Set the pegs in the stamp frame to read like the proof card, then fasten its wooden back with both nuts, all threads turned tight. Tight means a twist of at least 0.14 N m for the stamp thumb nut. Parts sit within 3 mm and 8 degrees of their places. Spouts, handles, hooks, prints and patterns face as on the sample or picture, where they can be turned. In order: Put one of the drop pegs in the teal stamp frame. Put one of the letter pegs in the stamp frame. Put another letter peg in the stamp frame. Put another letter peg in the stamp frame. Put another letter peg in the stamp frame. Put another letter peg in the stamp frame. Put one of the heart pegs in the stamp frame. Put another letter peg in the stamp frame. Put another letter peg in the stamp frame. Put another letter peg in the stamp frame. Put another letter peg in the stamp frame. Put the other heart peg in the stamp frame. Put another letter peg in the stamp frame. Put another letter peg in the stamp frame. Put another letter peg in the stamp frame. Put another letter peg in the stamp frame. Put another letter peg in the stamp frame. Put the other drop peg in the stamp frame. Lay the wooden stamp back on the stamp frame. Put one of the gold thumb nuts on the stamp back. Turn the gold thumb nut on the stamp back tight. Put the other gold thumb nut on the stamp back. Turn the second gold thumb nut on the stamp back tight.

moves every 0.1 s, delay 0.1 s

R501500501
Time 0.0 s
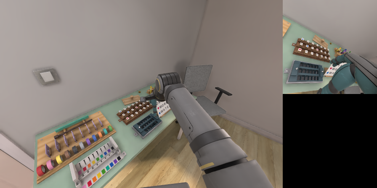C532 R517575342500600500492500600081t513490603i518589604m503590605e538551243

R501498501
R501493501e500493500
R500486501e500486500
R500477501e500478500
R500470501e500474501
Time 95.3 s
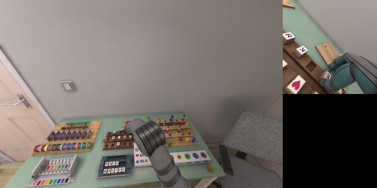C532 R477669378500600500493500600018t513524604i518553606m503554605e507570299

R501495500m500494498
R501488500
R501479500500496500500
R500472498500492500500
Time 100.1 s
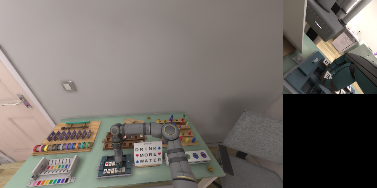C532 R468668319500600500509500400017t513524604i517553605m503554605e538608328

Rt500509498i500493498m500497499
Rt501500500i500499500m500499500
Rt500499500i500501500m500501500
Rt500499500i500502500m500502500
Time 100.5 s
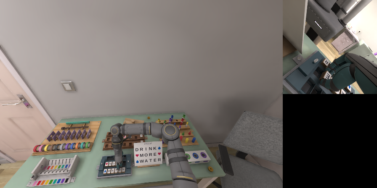C532 R468668319500600500509500400019t513522605i517554606m503554605e538608328

Rt500499500i500502500m500503500
Rt500498500i500503500m500504500
Rm500504500
Rm500504501
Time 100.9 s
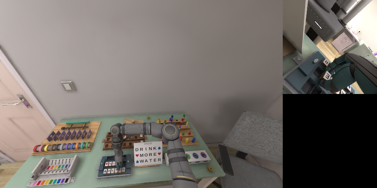C532 R468668319500600500509500400024t513521605i517557606m503556604e538608328

Rm500504501
Rm500504501
R500497500m500504501
R501491500
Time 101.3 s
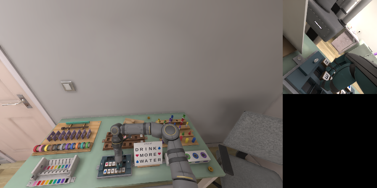C532 R468668319500600500509500400025t513520605i517558606m503558605e538608328

R501483501500503500500m500504501
R501476502500510500500i500501500m500501500e508492499
R501477505500521500500m500498500
R500483509500535500500
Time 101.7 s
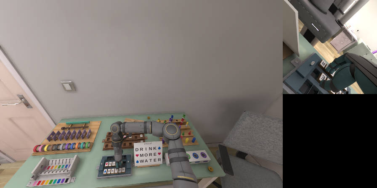C532 R468662319500600500501500400027t513520605i517559606m503561605e541606327

R500491514500545500500
R500496518499552500500
R500498523499554500500i501500500e540490489
R501499528499555500500
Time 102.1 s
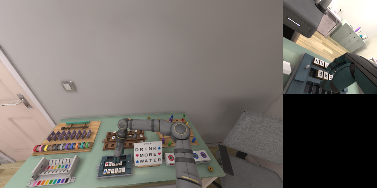C532 R468660323500600500458500409026t513520605i517559606m503559606e549603326

R500499532500555500500
R500500534500555500500
R500500535500555500500
R500499536500555501500
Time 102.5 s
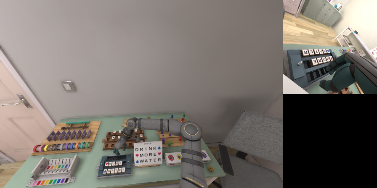C532 R468660333501600500414501449026t513520605i518559606m503559606e559598322

R500499536500555501500
R500499536501555501500
R500500535500554500500
R500501535500554500500
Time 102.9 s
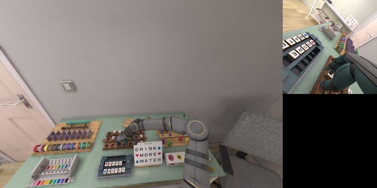C532 R468660346501600499401501514026t513520605i518559606m503559606e557580314

R500501534500554500500
R500499533501553500500e420451459
R499496531502552500500e418464457
R499493528502550501500e425478459
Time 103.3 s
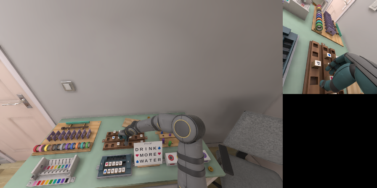C532 R468662356502600498425503566026t513520605i518559606m503559606e535564303

R498494524502549501500e432490464
R499499520502549501500e440500471
R499506516502548500500e448508481
R500515512502539499500
